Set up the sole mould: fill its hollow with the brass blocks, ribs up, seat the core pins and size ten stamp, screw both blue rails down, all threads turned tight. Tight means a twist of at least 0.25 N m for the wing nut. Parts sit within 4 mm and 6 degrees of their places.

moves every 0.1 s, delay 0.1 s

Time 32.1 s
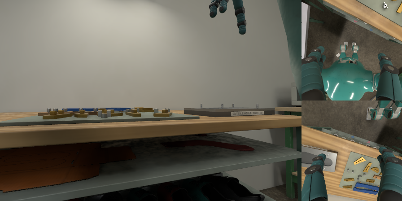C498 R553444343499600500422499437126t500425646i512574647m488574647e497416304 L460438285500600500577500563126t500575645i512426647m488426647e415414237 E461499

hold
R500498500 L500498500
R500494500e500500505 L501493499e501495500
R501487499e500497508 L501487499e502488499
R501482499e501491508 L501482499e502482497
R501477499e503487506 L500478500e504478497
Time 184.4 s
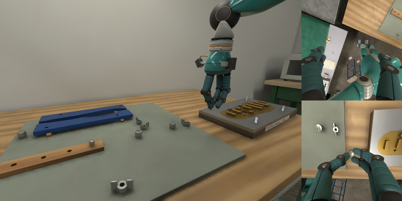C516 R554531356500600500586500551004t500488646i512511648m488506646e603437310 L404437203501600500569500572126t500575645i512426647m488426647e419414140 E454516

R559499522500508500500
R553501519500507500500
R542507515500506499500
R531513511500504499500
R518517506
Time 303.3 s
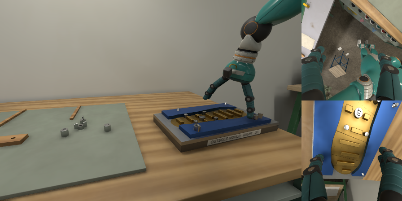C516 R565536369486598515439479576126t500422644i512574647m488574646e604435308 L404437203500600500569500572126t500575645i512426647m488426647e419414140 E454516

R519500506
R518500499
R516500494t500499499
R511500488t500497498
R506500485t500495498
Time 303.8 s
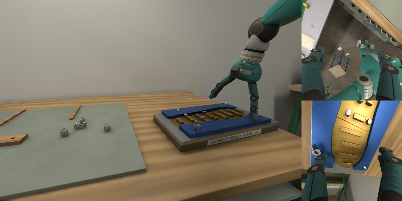C516 R573536371486598516438479576126t500431648i512574647m488574646e604433306 L404436203500600500569500572126t500575645i512426647m488426647e419414140 E454516

R500500483t500493497
R494501482t500491497
R487500485t500492497
R483500490t500495498e494495502
R483500497
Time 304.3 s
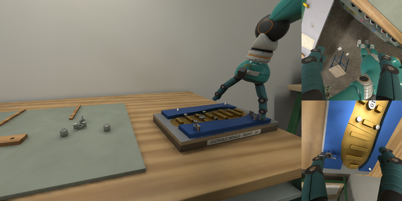C516 R571536364486598516437479575126t500422645i512574647m488574646e603429304 L404436203500600500569500572126t500575645i512426647m488426647e419414140 E454516

R484500503
R487501509t500502501
R491500513t500504501
R497500515t500506502
R503500516t500507503
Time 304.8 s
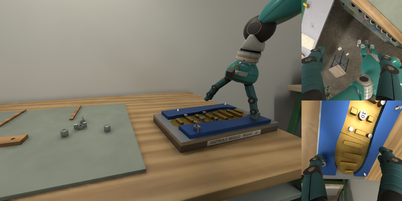C516 R565537367486598515438480576126t500420643i512574647m488574646e602433308 L404437203500600500569500572126t500575645i512426647m488426647e419414140 E454516

R509499515t500507503
R515499512t500506503
R518500506
R518500500
R516500494t500498499
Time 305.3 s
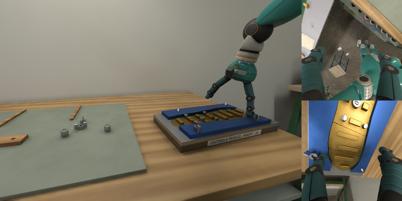C516 R570537372486598516439479576126t500429647i512574647m488574646e603434308 L404437203500600500569500572126t500575645i512426647m488426647e419414140 E454516

R512500488t500496499
R506501484t500495498
R501501483t500493497
R494501483t500492496
R487500484t500492497
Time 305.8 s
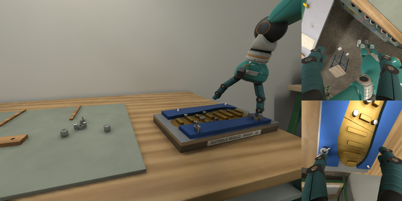C516 R574537367486598517437478575126t500429647i512574647m488574646e603430305 L404437203500600500569500572126t500575645i512426647m488426647e419414140 E454516

R483500490t500495498
R482500497
R484500504t500501500
R488500509t500503501
R492500513t500504502
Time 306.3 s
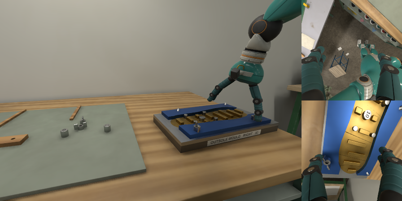C516 R567537364487598516437479575126t500419643i512574647m488574646e602430306 L404437203500600500569500572126t500575645i512426647m488426647e419414140 E454516

R497500515t500506503
R503500516t500507503
R510499515t500507503
R516500512t500506503
R518501506
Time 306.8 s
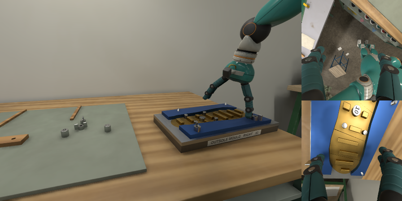C516 R566537371486598516439479576126t500424645i512574647m488574646e603434309 L404437203501600500569500572126t500575645i512426647m488426647e419414140 E454516

R518500499
R516499493t500498499
R511500488
R506500485t500495498
R501501483t500492497
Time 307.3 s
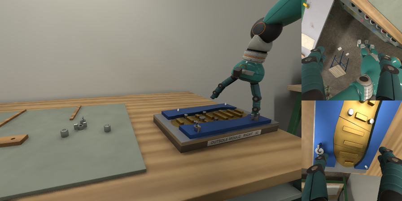C516 R573536369486598517438478575125t500432648i512574647m488574646e603431306 L404437203500600500569500572126t500575645i512426647m488426647e419414140 E454516

R495500482t500490496
R494494486t500490496
R498487495499501500500t500494497
R504486497498501499500
R507489495496500498500t500499500
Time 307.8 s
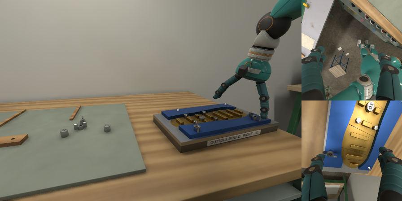C516 R573534364486598516437479575126t500422644i512574647m488574647e602427303 L404437203500600500569500572126t500575645i512426647m488426647e419414140 E454516

R506494496497500498500t500503501
Rt500504502
hold
Rt500502501
hold
hold
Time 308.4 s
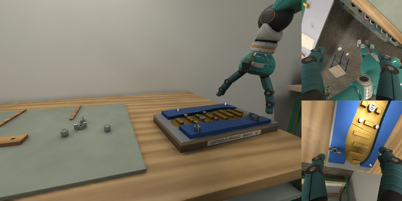C516 R575531363489599513437483576126t500425645i512574647m488574647e602426302 L404437203500600500569500572126t500575645i512426647m488426647e419414140 E454516

R501501498499500499500
R509504491495499496500
R517507483491499493500e495498502
R517507483491499493500
R512505487493499494500
R507502493
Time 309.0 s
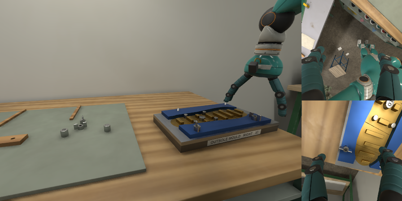C516 R581533356497600502435497576126t500425645i512574647m488574647e600425303 L404437203500600500569500572126t500575645i512426647m488426647e419414140 E454516

hold
hold
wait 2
Rt500497498i500497500m500497500
Rt500509503i500483504m500485504
Rt500525507i500480505m500480505
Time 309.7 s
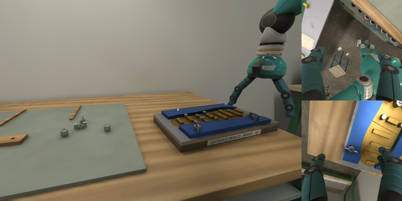C516 R582534355499600500435500576126t500425645i512568648m488569648e600425303 L404437203500600500569500572126t500575645i512426647m488426647e419414140 E454516

Rt500525507i500480504m500480504
Rt500522505i500480503m500480503
Rt500515502i500480501m500480501
Rt500510500i500480500m500480500
Rt500507499i500485499m500484499
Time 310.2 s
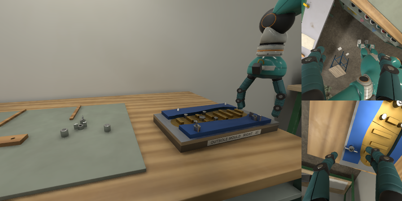C516 R582534355499600500435500576067t500456653i512540652m488541652e600425303 L404437203500600500569500572126t500575645i512426647m488426647e419414140 E454516

Rt500507499i500489498m500488498
Rt500510498i500493498m500492498
Rt500510497i500494497m500494497
Rt500509497i500495497m500494497
Rt500514495i500492497m500492497
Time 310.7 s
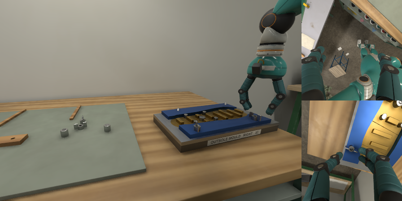C516 R582534355499600500435500576037t500470650i512524649m488524649e600425303 L404437203500600500569500572126t500575645i512426647m488426647e419414140 E454516

R500503500500503500500t500510496i500496498m500496498
R500506500500506500500t500506497
R500510500500505500500
R500512500
R500512500500501500500
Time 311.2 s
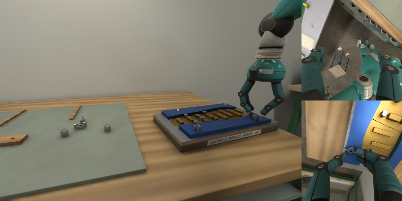C516 R582538355499600500440500580021t500481646i512519647m488519647e600427304 L404437203500600500569500572126t500575645i512426647m488426647e419414140 E454516

R500509500
R500505500
hold
hold
R500500500500503500500t500504500i500496500m500496500
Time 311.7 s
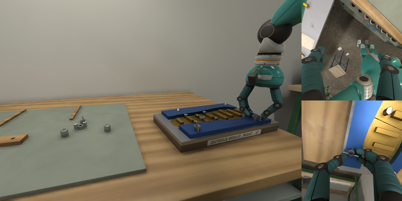C516 R582540355499600500440500580021t500480646i512519647m488519647e601429306 L404437203500600500569500572126t500575645i512426647m488426647e419414140 E454516

R500500500500507500500t500504499i500497499m500497499
R501500499500513500500t500512496i500491497m500491497
R501500499500519500500t500503499i500498499m500498499
R501500499500531500500t500509497i500493498m500495499
R501499499500541500500t500515494i500488496m500491497
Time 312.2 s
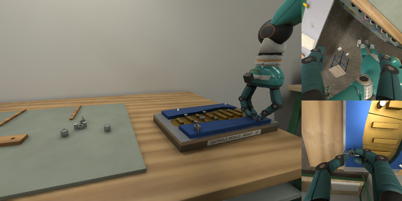C516 R582540355500600500468500595012t500485645i512515646m488513645e599428306 L404437203500600500569500572126t500575645i512426647m488426647e419414140 E454516

R500499498501546500500t500517492i500486495m500490496
R500499499501547501500t500515493m500493497e487492502
R500500500501547501500t500511495i500489496m500499500
R500500500501547500500t500508497i500491497m500503502e493496501
R500499500501544500500t500506498i500493498m500504503e499498499
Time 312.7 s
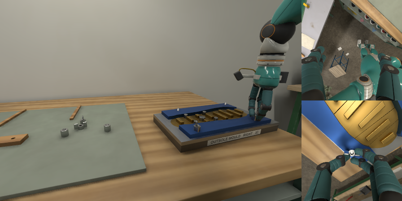C516 R582540353500600500551500586005t500487644i512515646m488505642e594424307 L404437203500600500569500572126t500575645i512426647m488426647e419414140 E454516

R500500500501539501500t500505498i500494498m500505502
R500500500500534500500t500504499i500495499m500504502e501500499
R500500500500530500500t500503499i500497499m500504501
R500500500500525500500t500502499i500498499m500504501
R500500500500519500500t500501500i500499500e500500500
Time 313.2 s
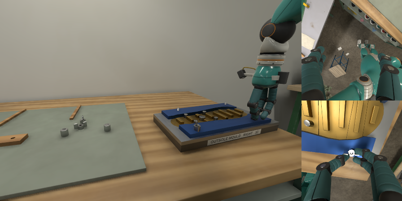C516 R582540352500600500590500544009t500486645i512514646m488511645e594423306 L404436203500600500569500572126t500575645i512426647m488426647e419414140 E454516

R501500501500512500500m500503501
Rm500501501
Rt500502499i500499499
Rt500502499
Rt500501500m500501500
hold
Rt500502500i500499500
Rt500502499m500499500
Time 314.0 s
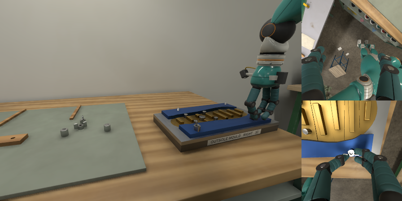C516 R582540352500600500593500536011t500485645i512514646m488514646e594424306 L404436203500600500569500572126t500575645i512426647m488426647e419414140 E454516

R500500501500501500500m500499500
R501500501500498500500t500500499i500501500m500501500
R501500501500495500500t500497500i500503500m500504500
R501500501500491500500t500495500i500505500m500505500
R500499501500489499500t500495501i500506501
R500494501500491499500t500495501i500507501m500503500
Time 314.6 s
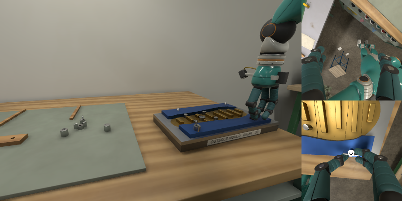C516 R582540353499600500589500546016t500483645i512515646m488517646e595424306 L404436203500600500569500572126t500575645i512426647m488426647e419414140 E454516

R500488500500494500500t500496501
R500480500500495500500i500501500
R500474500500495500500t500499500e506490485
R500477500t500501500i500499500e509493486
R500485500e507497491
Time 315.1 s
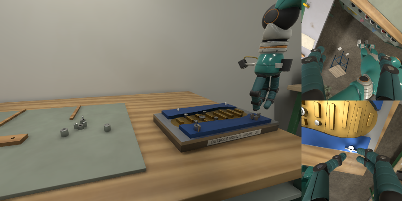C516 R582530353500600501583500556024t500478646i512520647m488519646e597420300 L404437203500600500569500572126t500575645i512426647m488426647e419414140 E454516

hold
R500499500t500501500
hold
hold
B501500500
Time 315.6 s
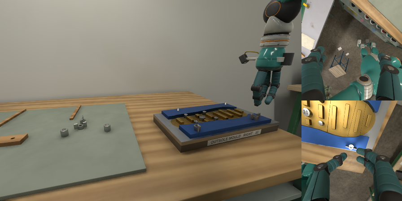C516 R582528353500600500583500556023t500480646i512519647m488519646e598420299 L404437203500600500569500572126t500575645i512426647m488426647e419414140 E454516

B509498500
B524494500
B538490500
B544488500
B540490500
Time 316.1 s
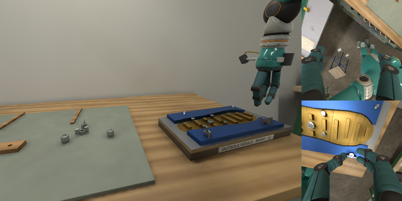C516 R582528353500600501583500556022t500480646i512519647m488519646e599420297 L404437203500600500569499572126t500575645i512426647m488426647e420414138 E454516

B526493500
hold
hold
hold
hold
